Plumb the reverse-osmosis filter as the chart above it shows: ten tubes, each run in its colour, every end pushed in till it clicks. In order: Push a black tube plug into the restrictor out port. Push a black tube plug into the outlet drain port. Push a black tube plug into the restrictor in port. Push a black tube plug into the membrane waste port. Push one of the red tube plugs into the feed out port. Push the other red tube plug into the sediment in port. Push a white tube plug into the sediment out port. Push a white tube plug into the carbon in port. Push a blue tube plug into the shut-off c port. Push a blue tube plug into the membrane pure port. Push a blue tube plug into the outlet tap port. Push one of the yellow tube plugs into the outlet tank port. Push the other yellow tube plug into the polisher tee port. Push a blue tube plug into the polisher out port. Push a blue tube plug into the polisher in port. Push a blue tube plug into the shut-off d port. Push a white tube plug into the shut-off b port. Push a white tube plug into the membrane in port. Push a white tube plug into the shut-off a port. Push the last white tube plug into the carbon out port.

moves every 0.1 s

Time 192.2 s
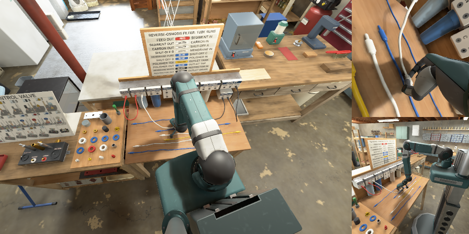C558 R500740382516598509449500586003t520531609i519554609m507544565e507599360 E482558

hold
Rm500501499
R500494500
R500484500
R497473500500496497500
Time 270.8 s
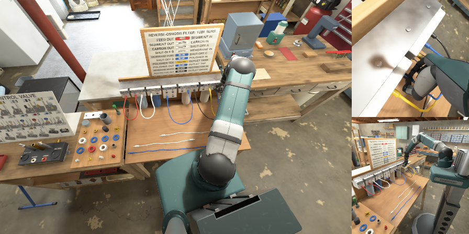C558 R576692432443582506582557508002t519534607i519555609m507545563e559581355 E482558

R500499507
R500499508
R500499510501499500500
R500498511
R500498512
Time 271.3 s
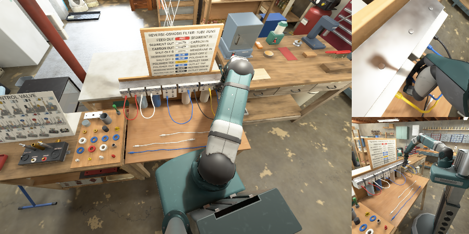C558 R576692434443582506582557509001t516534607i519555609m507545563e559583357 E482558

R500498512
hold
hold
R501498506500499500500t503514492i503484489
R501498504t501505498i501494497
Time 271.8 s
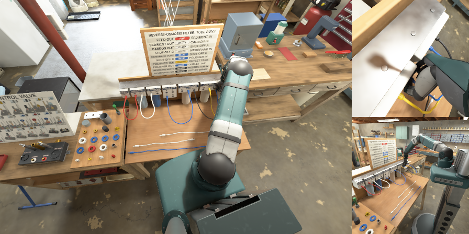C558 R576692435443582506582557509001t516534607i519556610m507545563e558584357 E482558

R501498502t500499500i500501500
R501498501t500497500i499503500
R501498499500500500500t500495500i499505500
R503497497500501500500t499488499i498516498m500499505
R508490493500502500500t501490500i499513498m500500506
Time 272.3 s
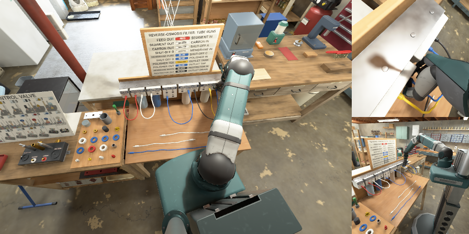C558 R576691434443582506582557509010t515528607i518562609m507544564e559582355 E482558

R512484488500502500500t501496500m500500506
R514480477501501499500i499508499m500500506
R511482465502497499500i499507499m500499505
R501485456504489497500i500501500
R495488451505481494500i500498500
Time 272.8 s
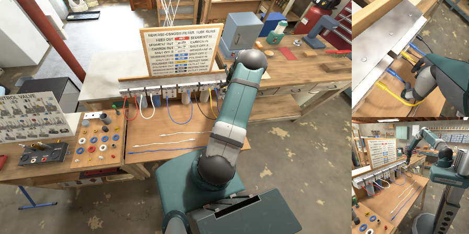C558 R580683421445583506583554515020t516524607i517573607m507543573e560567347 E482558

R491494445506474491500i500497501
R490502441506471490500t501500499m500500501
R486511441502469490500
R482519443497468492500
R481525445493468493500
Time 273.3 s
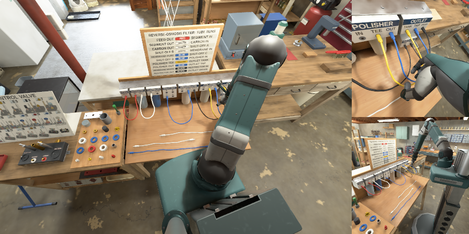C558 R574685391461591487571539559018t517524606i517570608m507543574e558552336 E482558

R481527446492467494500
R481527447492467495500
R480527447492467496500
R480527447492467496500
R481528448493467496500
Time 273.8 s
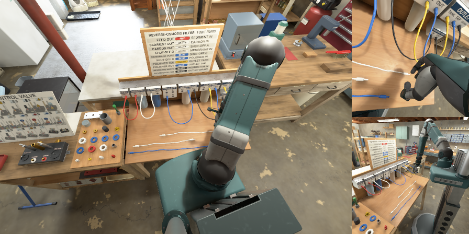C558 R565699362486590458532544584018t517524606i517570608m507543574e558554338 E482558

R482531451494467497500
R484535457494468497500
R487537467497471496500
R490536477501475496500
R493532486505480495500
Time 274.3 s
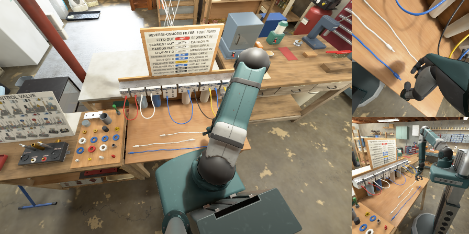C558 R559717342517587453488549587018t517524606i517570608m507543574e560569348 E482558

R496527492507485494500
R498520497508491495500
R499514499507496496500
R499508500505499498500
R499504500
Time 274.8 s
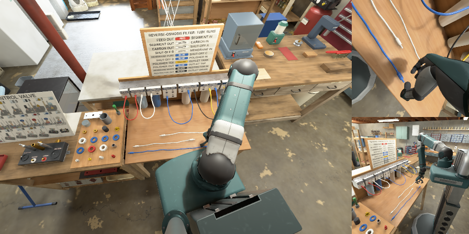C558 R559726341530590467478540589018t517524606i517570608m507543574e561582354 E482558

hold
R500500500
hold
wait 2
R500500499504500499500
R499500499508500497500
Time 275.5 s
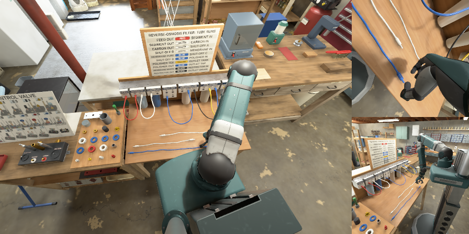C558 R559727341531590470479537590018t517524606i517570608m507543574e561583355 E482558

R499500498512500495500
R499500498514499494500
R499500498516499494500
R498500497517499493500
R498501497516499493500
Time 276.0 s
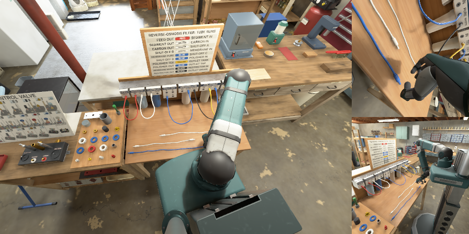C558 R558727341541591495480514597018t517524606i517570608m507543574e562595358 E482558

R498501497514499494500
R498501499510499496500
R498500500507499497500
R499500500
hold
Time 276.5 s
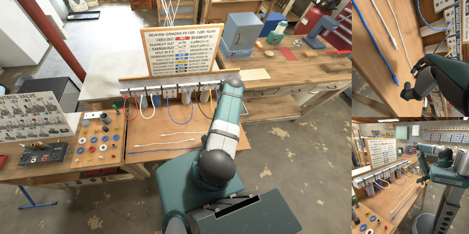C558 R558727341545589507479502598018t517524606i517570608m507543574e562606359 E482558

hold
hold
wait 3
R501505501496500501500t500504500i500496500
R503511502492501503500
R504517503490502504500
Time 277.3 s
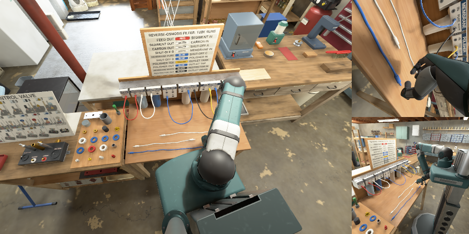C558 R558730341543590501480509598013t517527606i517567608m507543574e562605359 E482558

R504521503492502504500t500502499i501496498m500500499
R503521501500501500500t500501500i500499500m499500500
R501518499508500497500t500501499i501496498m500500499
R500514498511500496500t500500501i500501501m500500501
R499511499510500496500
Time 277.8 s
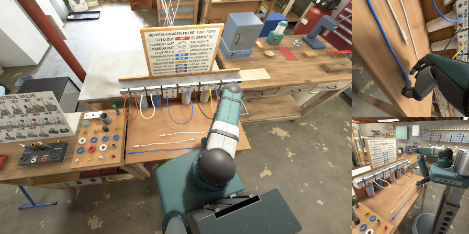C558 R559739341545589506482503598010t517528606i518564607m506543574e563615358 E482558

R500506499
R499502499502500499500
R500500500
hold
Rt500505500i500495500
R500503500
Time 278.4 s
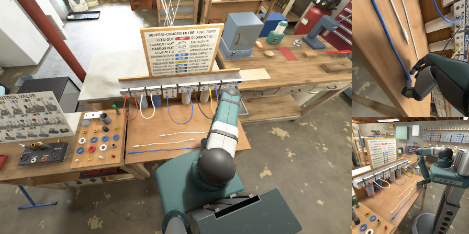C558 R559740341546588509482500598010t517529607i518565608m506543575e563620358 E482558

R500505500i500495500
R500504500i501495500
Ri501495500
Rt500498500i500497500
Rt501504497i501495497m500500498
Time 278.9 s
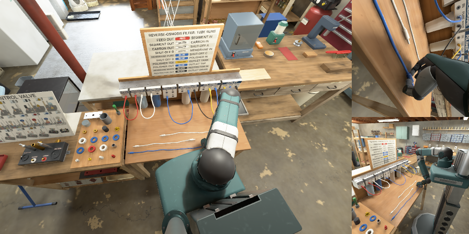C558 R559741342546588509482500598004t517532607i518559608m506543575e563621358 E482558

Rt502512493i502489493m500500497
Rt502518490i503485490m500500497
Rt501513493i502489493m500500497
Rt502515493i503486493m500500497
Rt502514493i503487493m500500497
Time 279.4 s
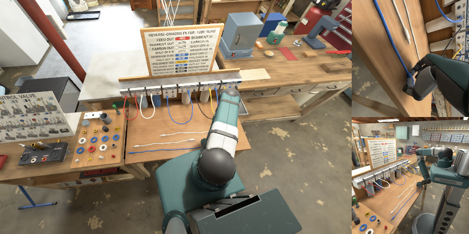C558 R559741341546588509482500598002t518534606i518558607m506543570e563622358 E482558

Rt501510495i502490495m500500497
R500500500t502513493i503487493m500500497
R500496501496500502500t502515492i503486492m500500497
R500491501492500503500m500500497
R501485503487500505500t501512494i502489494m500500497
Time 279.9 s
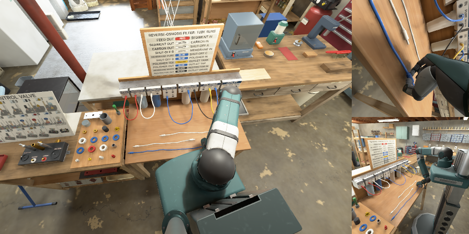C558 R559740341544590504481505598002t518534606i518557608m507543566e563617358 E482558

R501480506485499505500t500508496i501492496m500500497
R501471518487494502500i502492495m500501498
R499465529491487498500t501510494i502490494
R497462540495479492500t502512493i503488493m500502499
R496463545498473488500t502514492i503486492
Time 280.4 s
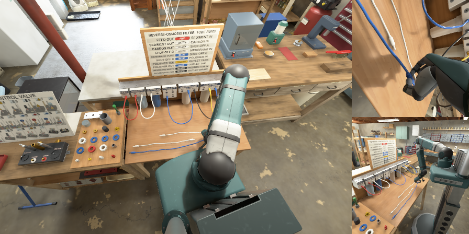C558 R559725352546589495465523591002t518534606i519557608m507544563e557587358 E482558

R496463549500470485500t502516491i502485490
R497463551499470484500t502517490i500484489
R497462552494470486500i503483489
R497461552489471487500
R497460553487471488500
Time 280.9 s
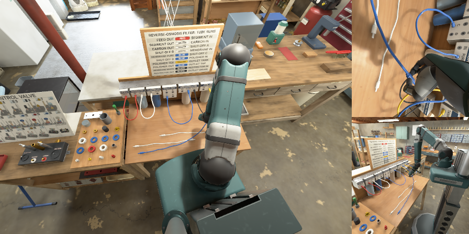C558 R559705379563575519432543560002t517535606i519557608m507545562e546564350 E482558

R497460554486471489500
R498463554486471490500
R498468555487471490500
R497480552489473492500
R496491549490476494500
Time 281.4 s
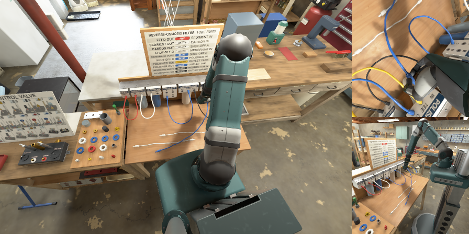C558 R557688407563569536424564509002t517535606i518557608m507545562e540556345 E482558

R497501542491480495500
R497507535494485497500
R497509527497491498500
R498508520499496499500
R498505513500498500500t502515492i503485490
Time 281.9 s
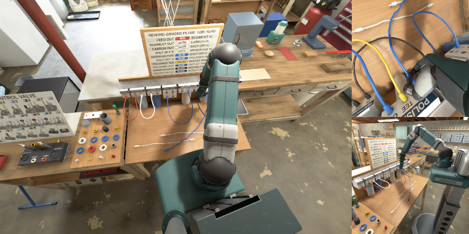C558 R556690424557570543428568485002t518535606i518557608m507545562e539567352 E482558

R499503506t502511495i503488493
Rt501507497i501492495m500500499
Rt501506497
Rm500499500
Rm500500501
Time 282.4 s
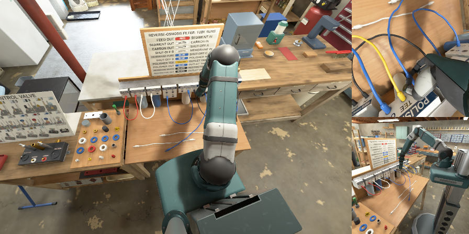C558 R556691426557570543428568485002t518534606i518557608m507545561e539568353 E482558

hold
hold
R499500506496502501500
R498501511492504502500
R498502512
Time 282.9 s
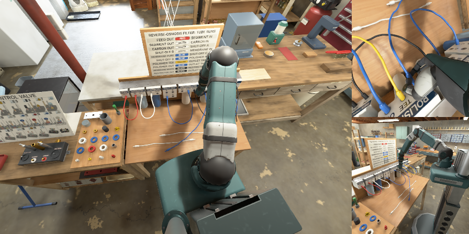C558 R555691428557573538427566483002t518534606i518557608m507545562e539571355 E482558

R499501510
R499499508
R499499507
Rt500508497i502491495
R500500503t500510496i502489494
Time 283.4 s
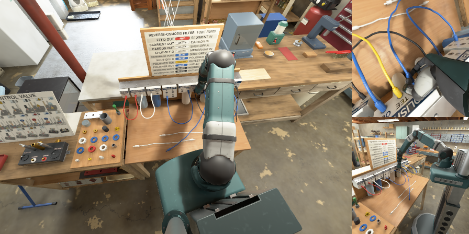C558 R555692432557574536427566482002t519534606i518557607m507545562e539574357 E482558

R500499503500500500500t500512494i503488492
Rt500514493i503486491
Rt501515492i504485490
Rt501517491i504483489
hold
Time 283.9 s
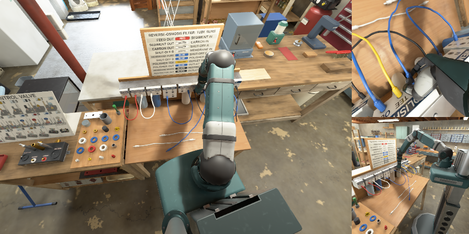C558 R554692432557574536427566482002t519534606i518557607m507545562e539574357 E482558

hold
R501500501500499500500i504483488
R501500501503497499500
R500500501506495499500
R500499501508494498500
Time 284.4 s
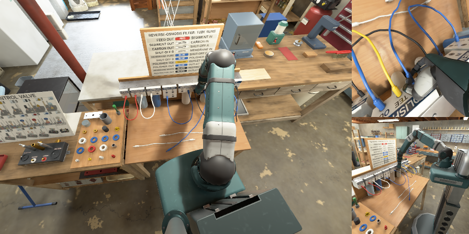C558 R555692432557572541428567482002t519535606i518557607m507545562e539573356 E482558

R500499501508493497500
R499499501508493497500
R499499501507493497500
hold
hold
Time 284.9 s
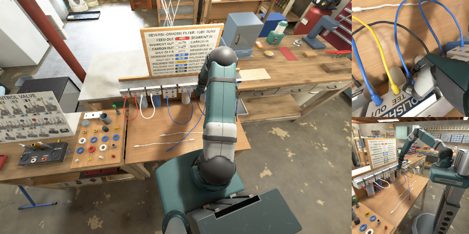C558 R554692433554564555433572483002t519535606i518557607m507545562e538570355 E482558

hold
R499497503
R499496504
R499496506
R500495508501500500500
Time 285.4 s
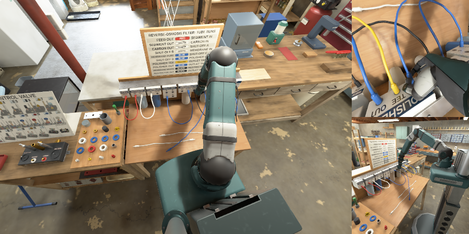C558 R554692433554564555433572482002t519535606i519558608m507545562e538570355 E482558

R500495510
R500495511
R500495512
R500494513
hold
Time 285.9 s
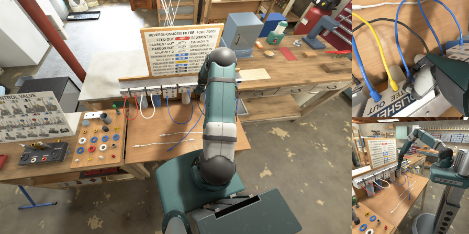C558 R555691435554564555433572482001t520536605i518559608m507545562e539571355 E482558

hold
R501496506t500511494i503485492
R501497504t500504498i501494498
R501497503t500499500i500501500
R501498501t500496501i500503500
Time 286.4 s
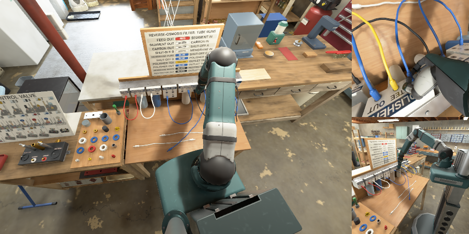C558 R555691435554563555433572483002t521537605i518561608m507545562e539571355 E482558

R501499499t500494501i500504500
R499498495t498489500i499510499m500499505
R495493489t498490500i499511498m500498507
R491488483500499500500t497492501i499507499m500499508
R489486474500500501500t498496501i499501500m500499507
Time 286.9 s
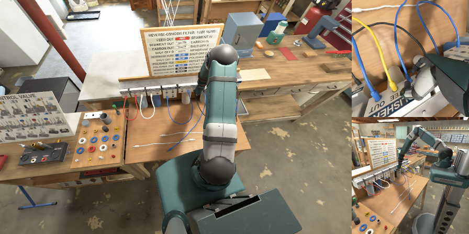C558 R553688431554563556433572483019t518525606i517573607m507544569e538566352 E482558

R489486467500503502500
R490487462501511504500
R490489461503518507500i500499500m500500501
R490492458504524510500
R488495455504527512500
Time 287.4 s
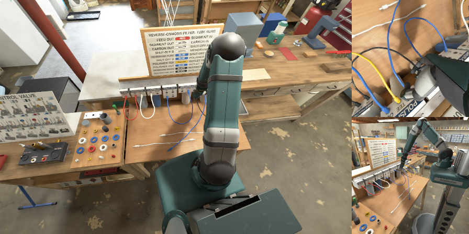C558 R548682412559566546425566502019t517523607i517571608m507543574e535553343 E482558

R482502452504529514500
R476511452504529515500
R472521455504528516500i500501500
R469527459504528517500
R467530461504527518500
